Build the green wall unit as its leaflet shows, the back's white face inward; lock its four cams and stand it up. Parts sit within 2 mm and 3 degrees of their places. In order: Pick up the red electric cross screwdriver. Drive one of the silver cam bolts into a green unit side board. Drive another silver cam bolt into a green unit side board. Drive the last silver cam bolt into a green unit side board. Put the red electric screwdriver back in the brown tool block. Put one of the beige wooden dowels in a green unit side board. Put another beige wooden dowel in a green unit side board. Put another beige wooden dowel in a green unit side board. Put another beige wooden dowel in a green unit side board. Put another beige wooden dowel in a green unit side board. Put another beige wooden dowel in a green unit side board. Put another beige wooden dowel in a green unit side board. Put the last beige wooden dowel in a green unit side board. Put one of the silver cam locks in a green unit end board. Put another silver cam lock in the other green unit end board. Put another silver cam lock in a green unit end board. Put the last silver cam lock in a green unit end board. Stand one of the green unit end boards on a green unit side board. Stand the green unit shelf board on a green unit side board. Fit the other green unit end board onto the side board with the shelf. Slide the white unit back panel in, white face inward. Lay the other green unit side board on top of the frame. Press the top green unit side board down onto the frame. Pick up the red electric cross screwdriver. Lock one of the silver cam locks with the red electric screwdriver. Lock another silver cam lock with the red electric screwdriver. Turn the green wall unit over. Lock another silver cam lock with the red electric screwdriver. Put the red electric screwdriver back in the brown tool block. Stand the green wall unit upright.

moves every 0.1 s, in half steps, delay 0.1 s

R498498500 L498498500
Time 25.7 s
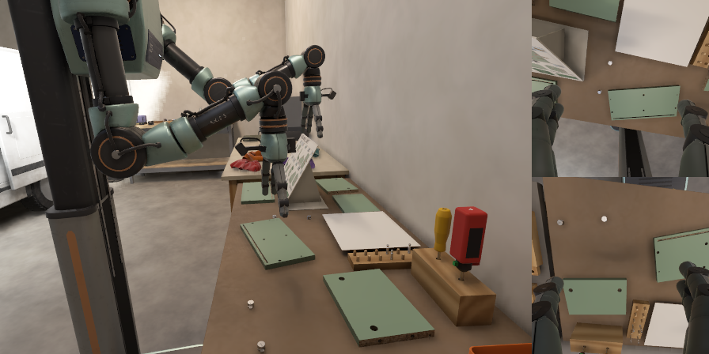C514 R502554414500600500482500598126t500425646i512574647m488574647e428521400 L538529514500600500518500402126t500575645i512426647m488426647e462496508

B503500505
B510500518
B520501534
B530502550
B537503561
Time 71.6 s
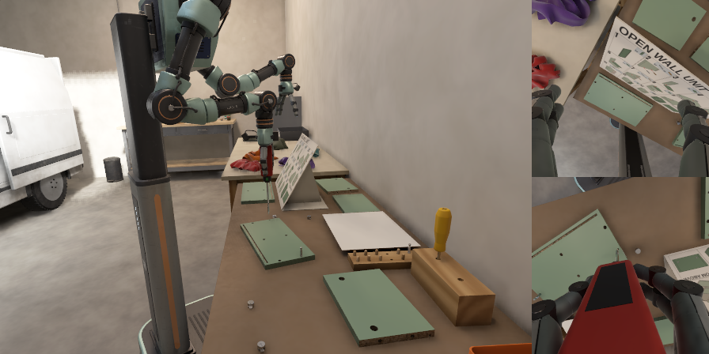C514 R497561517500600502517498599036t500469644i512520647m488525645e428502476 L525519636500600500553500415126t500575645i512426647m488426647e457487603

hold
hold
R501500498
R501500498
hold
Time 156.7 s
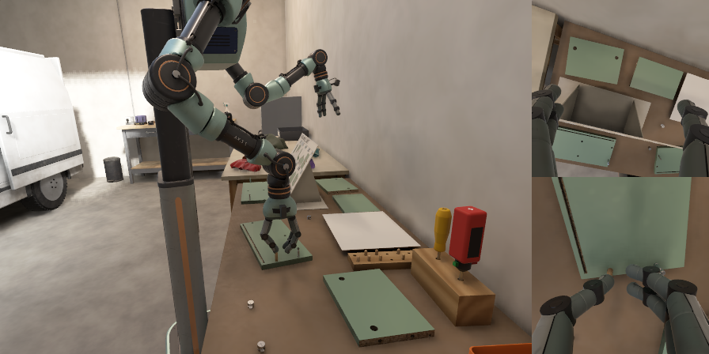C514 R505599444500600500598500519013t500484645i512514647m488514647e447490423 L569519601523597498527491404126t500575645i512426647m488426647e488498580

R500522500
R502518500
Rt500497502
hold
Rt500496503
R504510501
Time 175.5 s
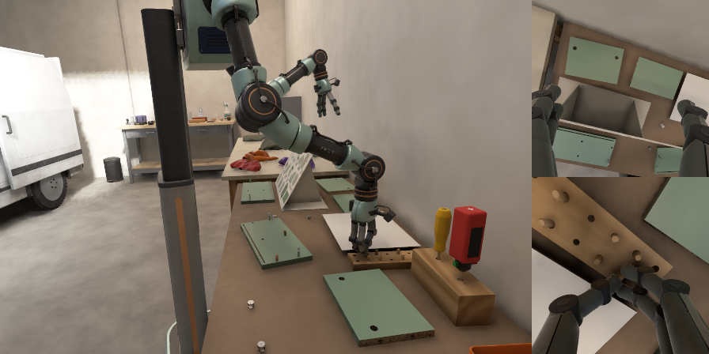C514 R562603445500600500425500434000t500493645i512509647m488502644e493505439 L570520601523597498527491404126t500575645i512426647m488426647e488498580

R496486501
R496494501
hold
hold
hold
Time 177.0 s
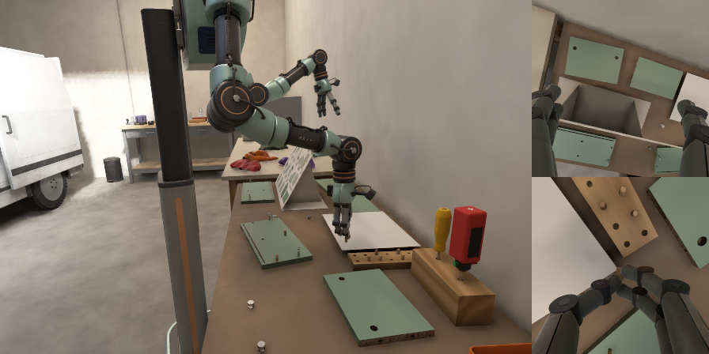C514 R549592451502600497454498411000t500493645i512509647m488502644e477504433 L570519601523597498527491404126t500575645i512426647m488426647e488498580

R450498523498464500500
R448498525498464498500
R448498523498462498500
R448498523496462499500
R448496523496464499500
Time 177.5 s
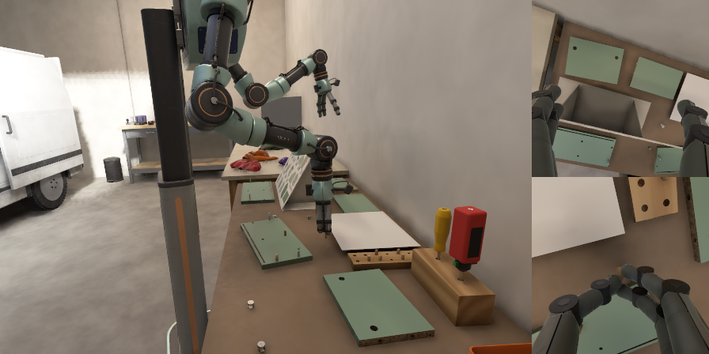C514 R536592457504600496487497401000t500493645i512509647m488502644e465503436 L570519601523597498527491404126t500575645i512426647m488426647e488498580

R450498521498464500500
R450498521498464500500
R450498523498464498500
R448498523498464498500t500508497i500486494
R448498521498462500500
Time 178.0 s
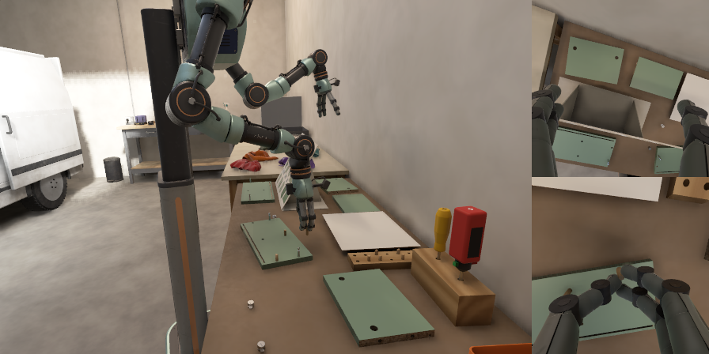C514 R523592463507600496521495402000t500493645i512509647m488502644e452502441 L570520601523597498527491404126t500575645i512426647m488426647e488498580

R448496523498462500500
R448496521498464500500
R448498521498464498500
R448498521498462500500
R450498521498462500500
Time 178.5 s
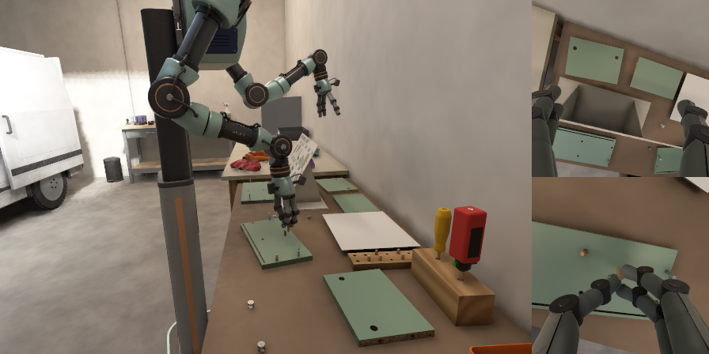C514 R509592469509600496553492415000t500492645i512508647m488502644e438497448 L570520601523597498527491404126t500575645i512426647m488426647e488498580

R450498521498464500500
R449498519498464498500
R449496519498462498500
R451496517496462499500
R455500514496466499500
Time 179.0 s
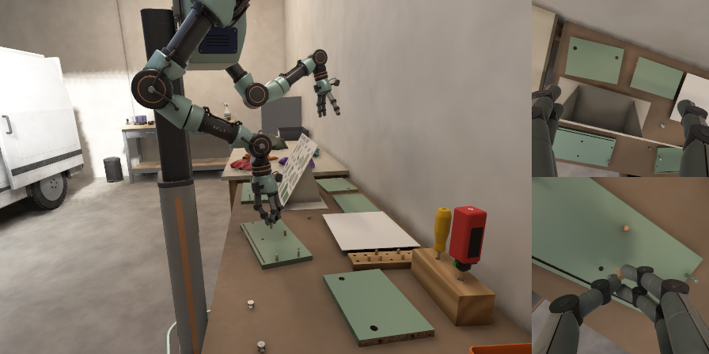C514 R497591475511599498578490439000t500492645i512508647m488502644e427491456 L570520601523597498527491404126t500575645i512426647m488426647e488498580

R468512509498476500500
R481522505500486500500
R492518501
hold
R500500500
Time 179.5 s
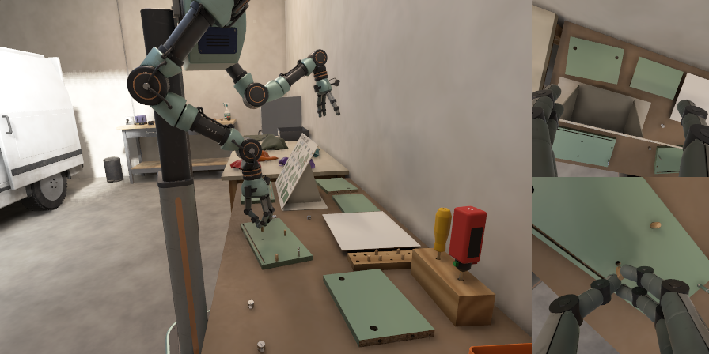C514 R491595477511599498587489452000t500492645i512508647m488502644e423488461 L570520601523597498527491404126t500575645i512426647m488426647e488498581

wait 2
R498498500
R498500500
R498512498
R498522498
R498524498502498500500
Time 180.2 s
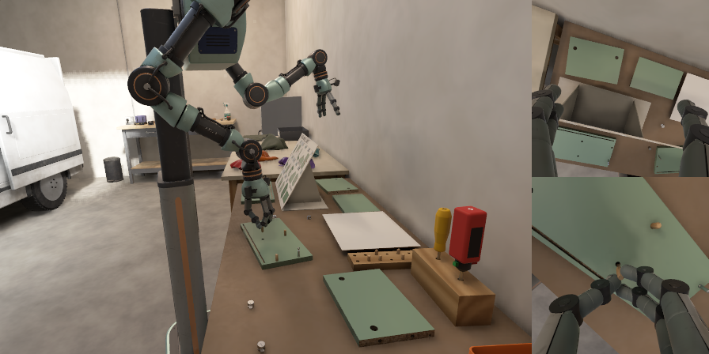C514 R491596477511599498587489452000t500492645i512508647m488502644e424489461 L570520601523597498527491404126t500575645i512426647m488426647e488498581

R498522498
R498518498
R498512500
hold
hold
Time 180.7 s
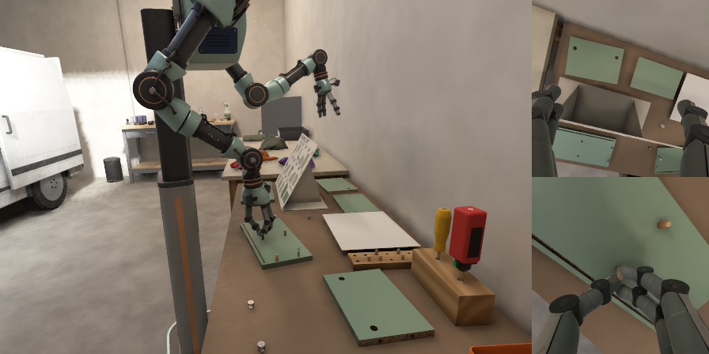C514 R491601476511599499587490453000t500492645i512508647m488502644e427491459 L570520601523597498527491404126t500575645i512426647m488426647e488498581

hold
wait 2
R498506500t500511495i500484492m500496498
R498510500t500508496i500488494
R498508500t500503499i500496498m500499499
Rt500499500i500501500m500501500
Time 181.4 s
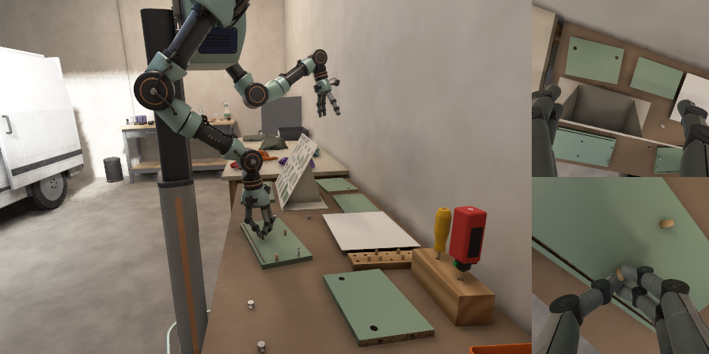C514 R491602476511599499587490453000t500493645i512508647m488501644e427492459 L570519601523597498527491404126t500575645i512426647m488426647e488498581

Rt500497500i500502500m500503500
Rt500496500i500503500m500504500
Rt500495500i500504500m500505500
Rt500494501i500505500m500508502
Ri500503500m500508502
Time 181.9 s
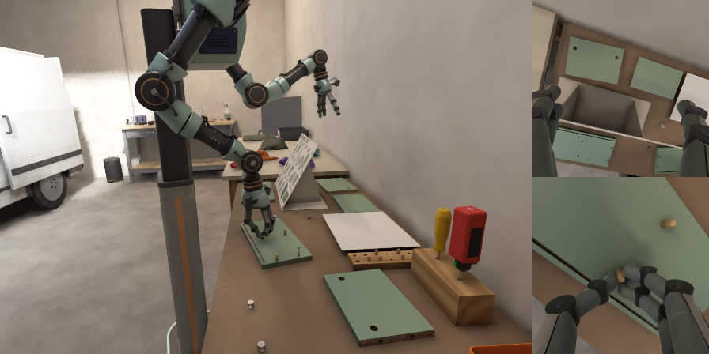C514 R491603476511599499587490453003t500489645i512512647m488505644e428492459 L570520601523597498527491404126t500575645i512426647m488426647e488498581

Rm500507502
Rt500499500
R500496500m500503501
R500484500
R498470500
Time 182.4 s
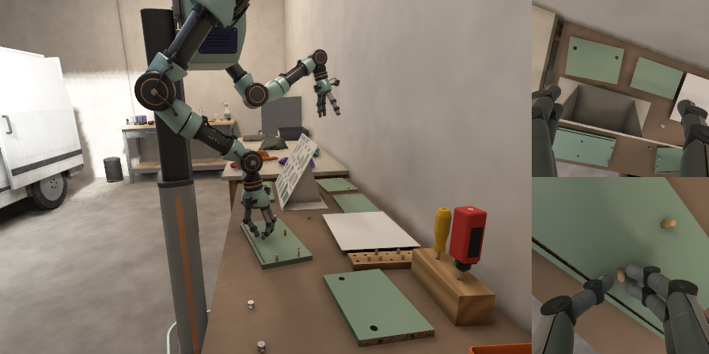C514 R491603476511599499587490453013t500484646i512515647m488513646e428492459 L570520601523597498527491404126t500575645i512426647m488426647e488498581

R496466499
R498470500500500502500
R509482497501500506500
R517494496502500512500
R521500495502500514500
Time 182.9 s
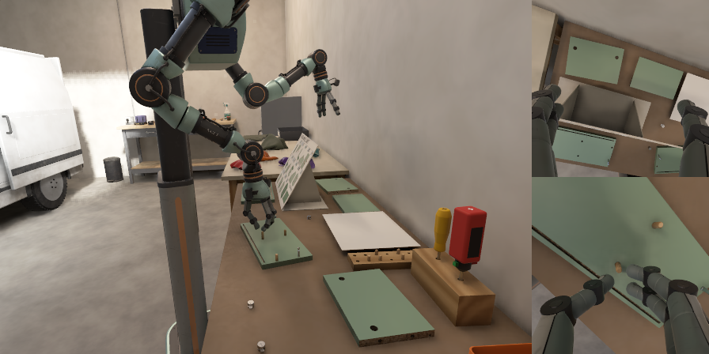C514 R492596476509600499588492453013t500484646i512515647m488514647e425490459 L569520601523597498527491404126t500575645i512426647m488426647e488498581

R519502497502500512500
R510510498501500508500
R500518500
R496520501
R498520500
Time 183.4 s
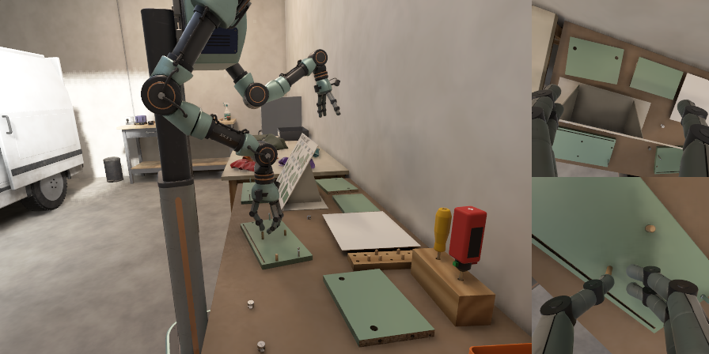C514 R495598476500600500588500453013t500484646i512515647m488514647e432495456 L570520601523597498527491404126t500575645i512426647m488426647e488498580

R500520500
R500520498
R502518498
Rt500497502
hold
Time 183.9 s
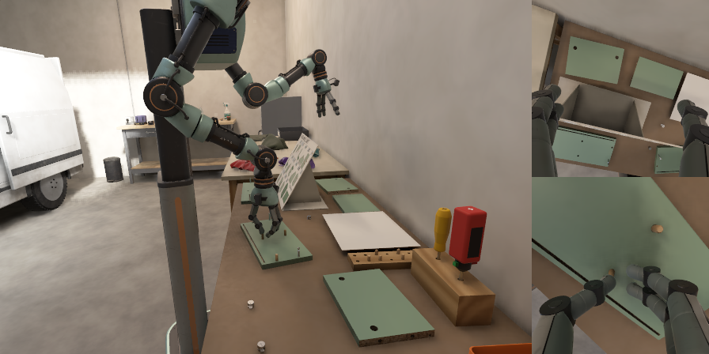C514 R495601476499600501588501452011t500486644i512515647m488514647e434496456 L569519601523597497527491404126t500575645i512426647m488426647e488498580

Rt500496503
R502508498
R502488498t500495504
R507468495
R527462484498504498500t500499501
R551472469498508498500t500502499
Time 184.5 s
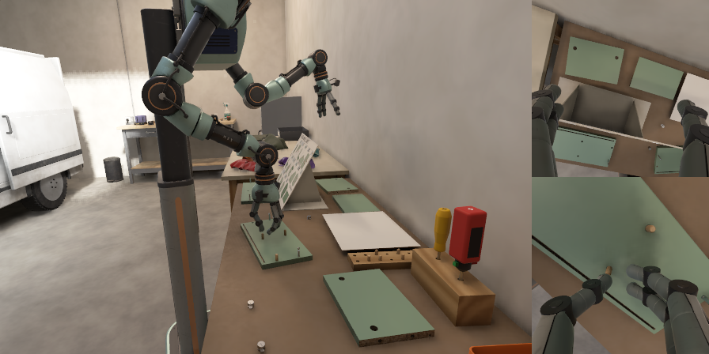C514 R496597475499600500588501452016t500482647i512515647m488514647e433495455 L570520601523597498527491404126t500575645i512426647m488426647e488498581

R573486456500512498500t500503498
R587494448500512500500
R591496445500512500500
R591496445500512500500
R591496447500514500500
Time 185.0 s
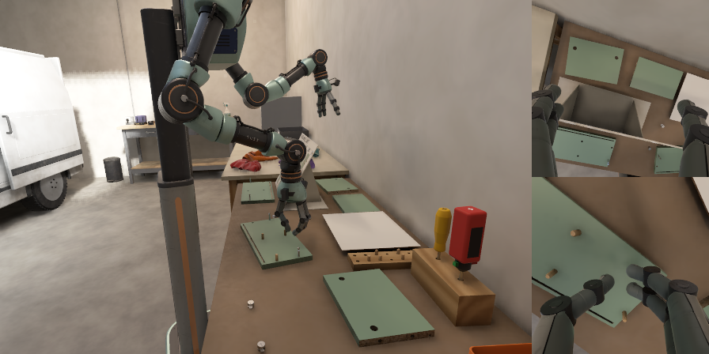C514 R517594462500600500582500443013t500485646i512515647m488514647e448500440 L570519601523597498527491404126t500575645i512426647m488426647e488498581

R591496449500514500500
R591496447498514500500
R589494445498514500500
R589494447500514500500
R591494447500514500500
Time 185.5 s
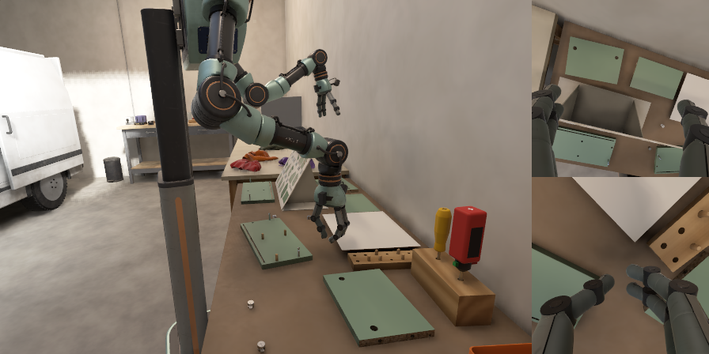C514 R542594447499600499574500433013t500485645i512515647m488514647e470501429 L570519601523597498527491404126t500575645i512426647m488426647e488498580

R589492447500514498500
R580494449500514498500
R554508466
R529518484500504498500
R509514497
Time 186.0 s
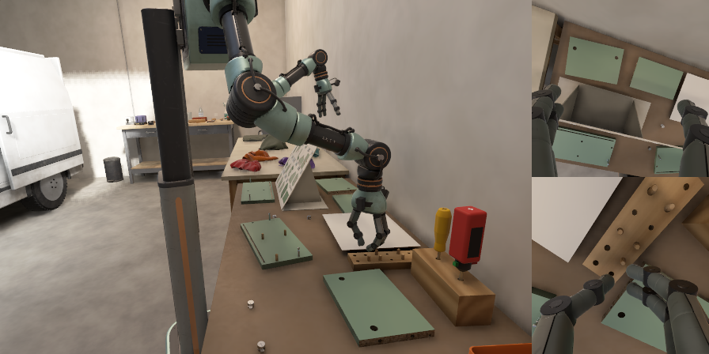C514 R562595435499600500567501426013t500485645i512515647m488514647e490500428 L570520600523597498527491404126t500575645i512426647m488426647e488498580

hold
hold
R496498499
hold
hold
R498510502
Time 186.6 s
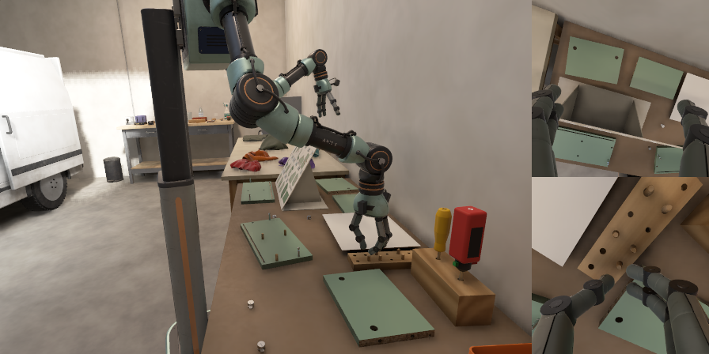C514 R562596435500600500567500425013t500485645i512515647m488514647e491501429 L570519600523597498527491404126t500575645i512426647m488426647e488498580

R498522502500502502500
R498528502
R498524502
R498522502
R498516502
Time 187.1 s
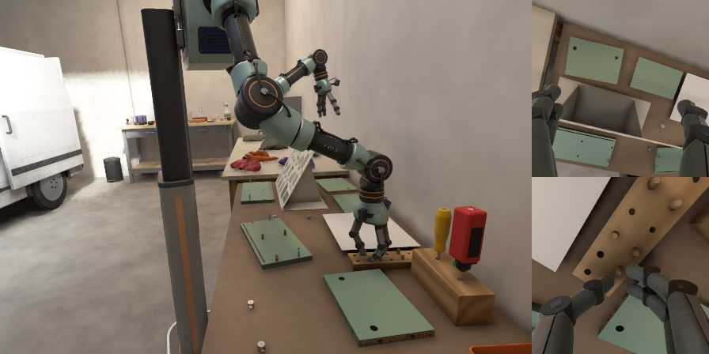C514 R562602435499600501566501425013t500485645i512515647m488514647e494502433 L570520601523597498527491404126t500575645i512426647m488426647e488498580

hold
hold
hold
Rt500504500m500496500
Rt500505500m500495500
Rm500495500
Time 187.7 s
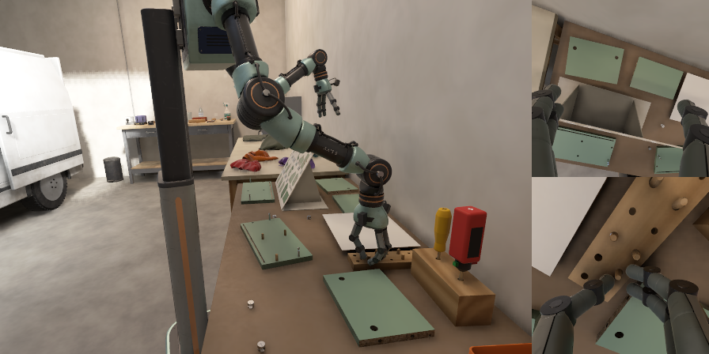C514 R562604435500600500566500425012t500485645i512515647m488514647e495503434 L569520601523597498527491404126t500575645i512426647m488426647e488498580

Rt500505500m500495500
Rt500505500m500495500
Rt500505500m500495500
Rt500501499i500498499m500498499
R498502502t500504497i500495498m500495497
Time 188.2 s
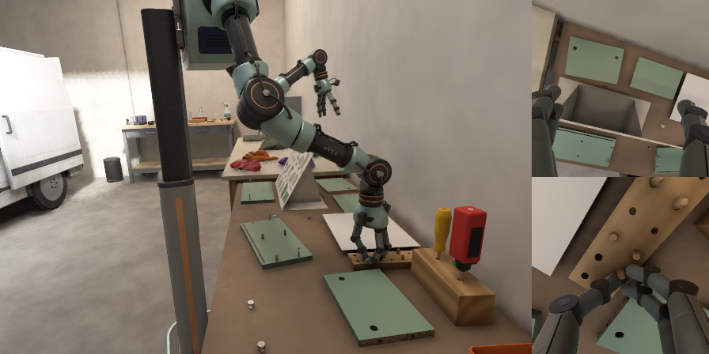C514 R562604435500600500566500425003t500492646i512515647m488509648e495503434 L569519601523597498527491404126t500575645i512426647m488426647e488498580

Rt500505497i500494498m500494497
Rt500506497
R498498502t500506498i500496499m500493497
R497490504i500496499
R497482504t500507497i500495498m500492496
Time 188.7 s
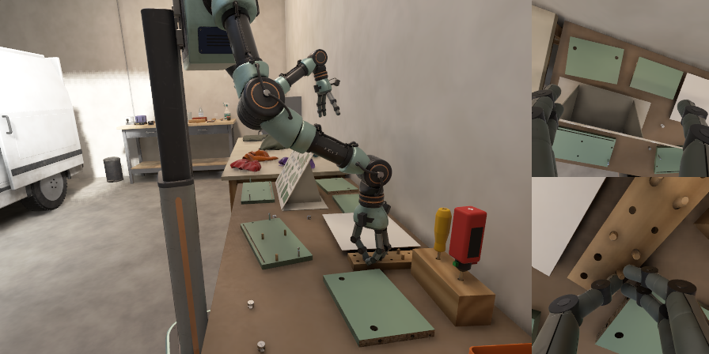C514 R562604435499600500566501425000t500494644i512511645m488507647e495503434 L570519601523597498527491404126t500575645i512426647m488426647e488498580

Rt500503498i500497499m500496498
Rt500500501i500500501m500498500
Rt500501500i500500501m500497500
R498496500t500503499i500499500m500496499
Rt500505498i500497499m500495498
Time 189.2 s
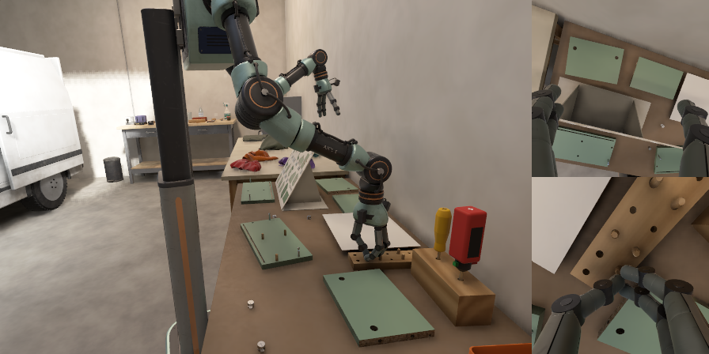C514 R562602435499600500566501425000t500496644i512508645m488505646e494502433 L570519601523597498527491404126t500575645i512426647m488426647e488498580

Rm500495498
Rm500494498
Rt500502499i500499500m500497498
Rt500495501i500504501m500503500
Rt500489502i500507502m500509501
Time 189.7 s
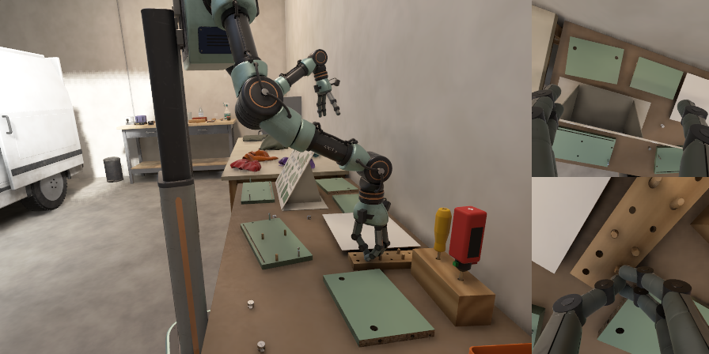C514 R562602435499600500566501425000t500497643i512507645m488504646e494502433 L570519601523597498527491404126t500575645i512426647m488426647e488498580

Rt500488502i500508502m500510501
hold
hold
Ri500501500
hold
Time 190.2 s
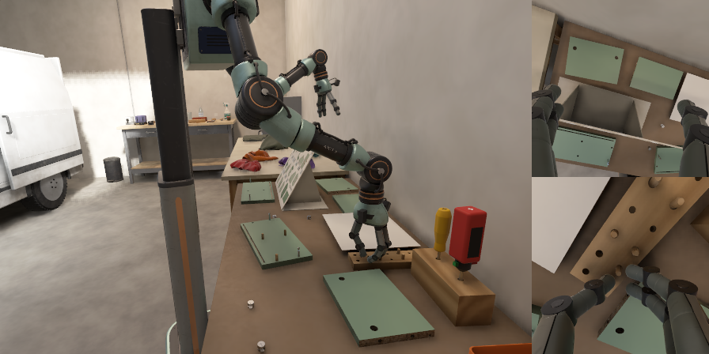C514 R562602435499600500566501425013t500485646i512515647m488514647e494502433 L570519600523597498527491404126t500575645i512426647m488426647e488498580

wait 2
R498488502
R498476502
R498470502
R498472502
R498482502500500498500
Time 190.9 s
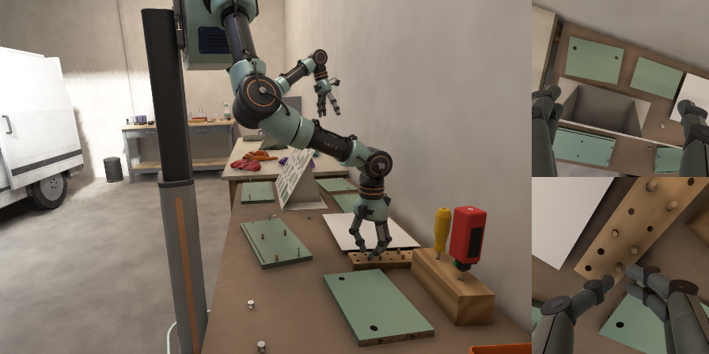C514 R562598435499600500566500425013t500485646i512514647m488515647e492502431 L570520601523597498527491404126t500575645i512426647m488426647e488498580

hold
hold
hold
hold
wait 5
R498508502
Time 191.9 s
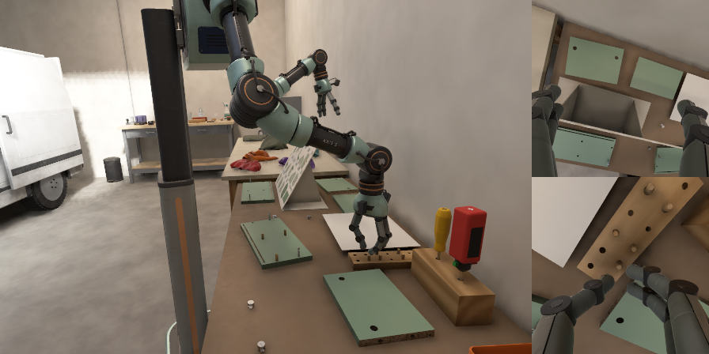C514 R562596435500600500566500425013t500485646i512514647m488515647e491501429 L570519601523597498527491404126t500575645i512426647m488426647e488498580

R496520501498498500500
R498526502
R498524502
R498520502
R498514502
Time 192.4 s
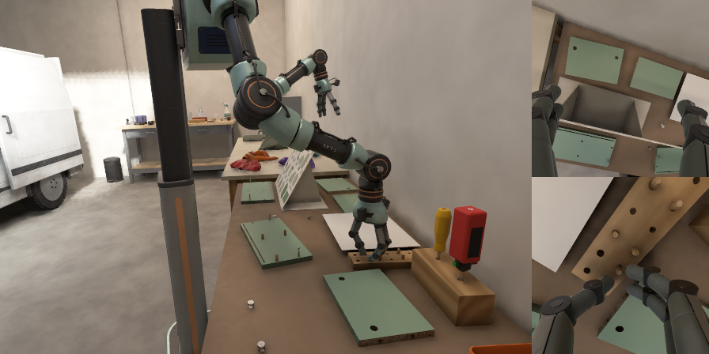C514 R562601435500600500567500425013t500485646i512514647m488515647e493502433 L570520601523597498527491404126t500575645i512426647m488426647e488498580

R498508502
hold
Rt500504500i500496500m500495500
Rt500505500i500495500
Rm500494500
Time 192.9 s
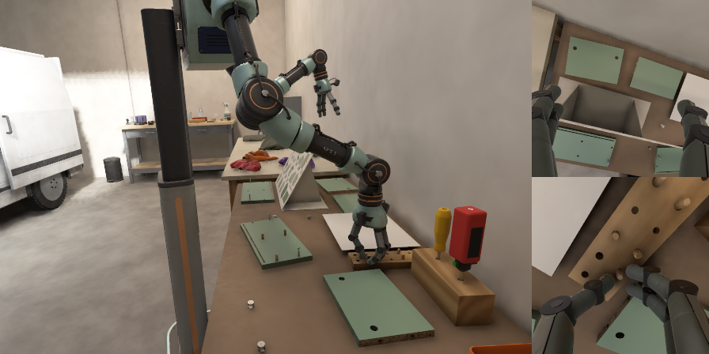C514 R562604435500600500567500425012t500485645i512514647m488514647e494503434 L569519601523597498527491404126t500575645i512426647m488426647e488498580

Rt500505500i500495500m500494500
Rt500505500i500495500m500494500
Rt500505500i500495500m500499500
Rt500502498i500498498m500497498
Rt500506496i500495497m500494496
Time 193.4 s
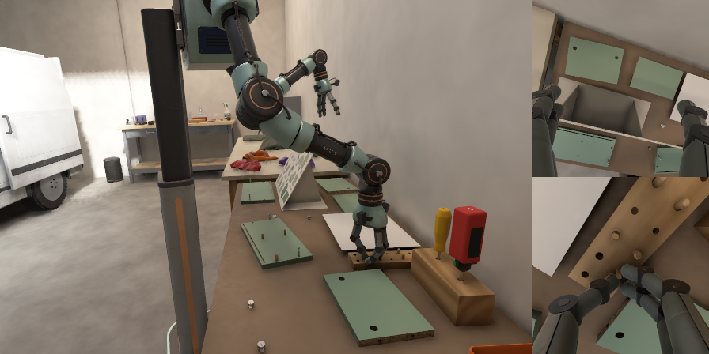C514 R562603435500600500567500425001t500491646i512509647m488508648e494503434 L570519601523597498527491404126t500575645i512426647m488426647e488498580

Rt500510494i500491495m500491495
Rm500493497
hold
Rt500508497
hold
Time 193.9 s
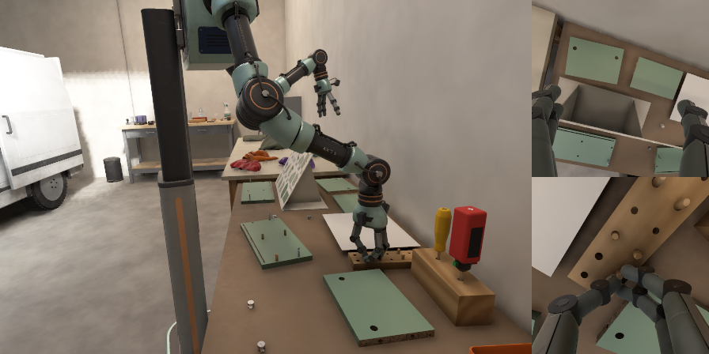C514 R562604435500600500567499425000t500493644i512509646m488502644e494503434 L570519601523597498527491404126t500575645i512426647m488426647e488498580

R496490501
R496482501i500490496
hold
hold
R500496500
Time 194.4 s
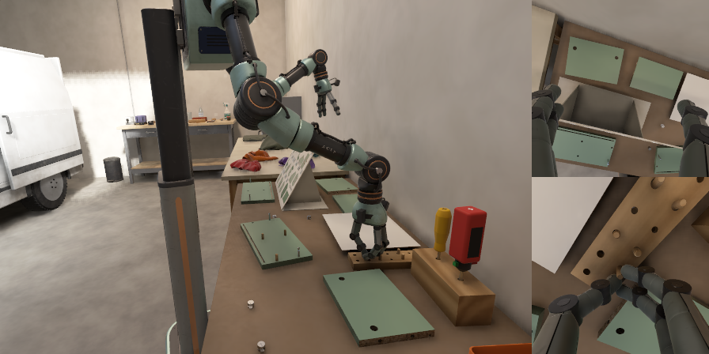C514 R562602435500600500567499425000t500493644i512509646m488502644e493503433 L570520601523597498527491404126t500575645i512426647m488426647e488498580

hold
hold
hold
hold
hold
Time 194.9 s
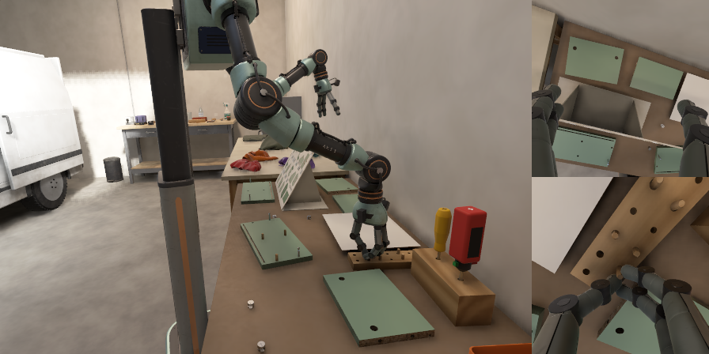C514 R562602435500600500567500425000t500493644i512509646m488502644e493503433 L570520601523597498527491404126t500575645i512426647m488426647e488498580

hold
R498498502
R498492502
R498476502
R497462506
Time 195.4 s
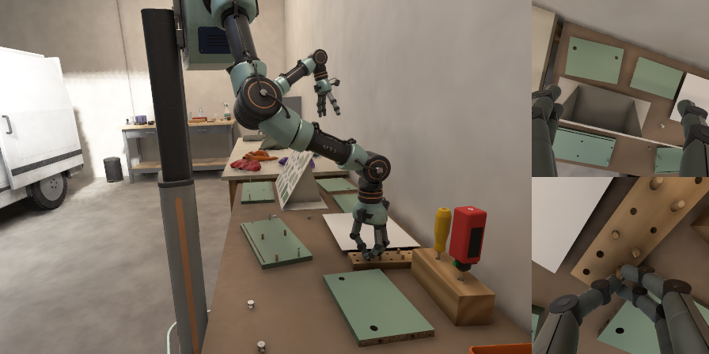C514 R562601435500600500567500425000t500493644i512509646m488502644e493502433 L570520600523597498527491404126t500575645i512426647m488426647e488498580

R494456515
R491454535498498498500
R485456558497496495500
R485460573497496495500
R487470561497496495500
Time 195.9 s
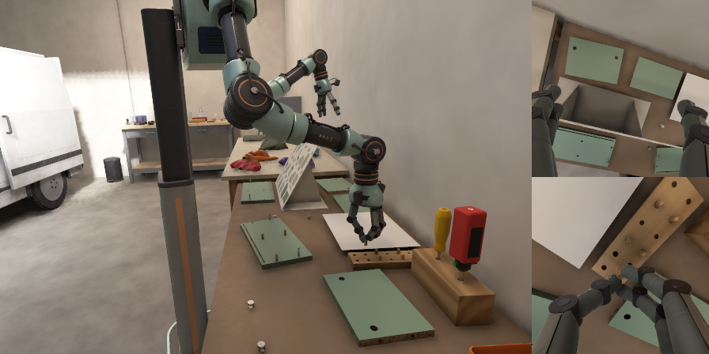C514 R561590442502600498568497426000t500493644i512509646m488502644e487502430 L570519600523597498527491404126t500575645i512426647m488426647e488498580

R490482539
R493490517
R497496504
hold
hold
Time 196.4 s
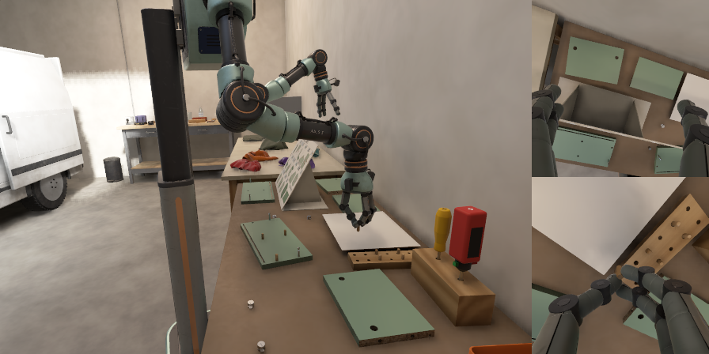C514 R559586451504600497569495428000t500493644i512509646m488502644e483504434 L570520601523597498527491404126t500575645i512426647m488426647e488498580

B499501499
B494507496
B487516490
B480525484
B473533479
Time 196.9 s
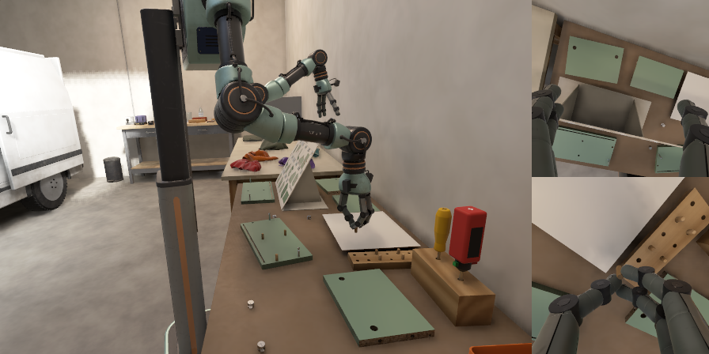C514 R556587451504600497568496427000t500493644i512509646m488502644e479504435 L569520600523597498526492404126t500575645i512426647m488426647e485498582

B467541474
B464546470
B460551467
B459553466
B459552467
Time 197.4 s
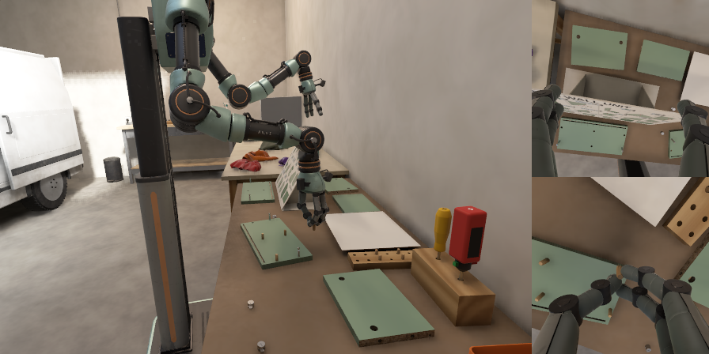C514 R525586457504600497560495420000t500493644i512509646m488502644e447504448 L552519604523597495516491402126t500575645i512426647m488426647e469498594

B461550468
B463546470
B466543472
B473535478
B479526483
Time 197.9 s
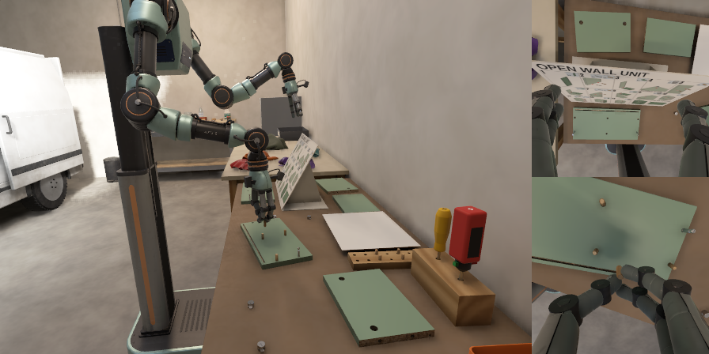C514 R490586468503600496551495414000t500493644i512509646m488502644e412504468 L534519611522597492505491401126t500575645i512426647m488426647e450498610

B485518488
Ri500489496m500496499 B492509494
R502502496
hold
hold
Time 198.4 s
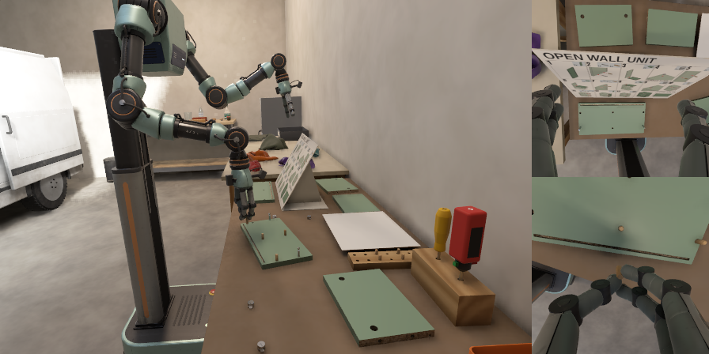C514 R479586473503600496547495412000t500493644i512509646m488501644e402504475 L528519614522597491501491400126t500575645i512426647m488426647e445498616

hold
Ri500488495m500496498
hold
hold
hold
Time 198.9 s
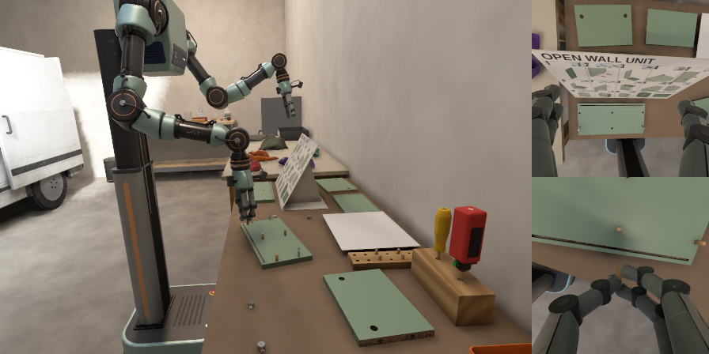C514 R480586472503600496547495412000t500493645i512508647m488501644e401504475 L529519613522597492501491400126t500575645i512426647m488426647e445498615

hold
R499502526
R498504555498502498500
R499506581498502496500
R499508595498502496500
